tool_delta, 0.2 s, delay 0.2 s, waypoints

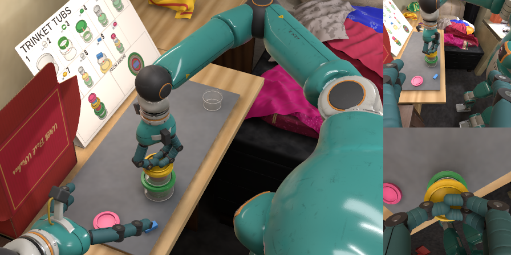R -70 950 862, 0 100 0, 82 0 58, 0, tips 0 -5 128, 12 4 129, -12 4 129. L -137 744 576, 45 43 79, 88 -7 -47, 126, tips 0 75 145, 12 -74 147, -12 -74 147. Base. Camera 1048, 0 70 72, 100 -1 0

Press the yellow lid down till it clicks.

R502514480502500501500t500502498i500497499m500498500 L502500500500500500500 B500500500
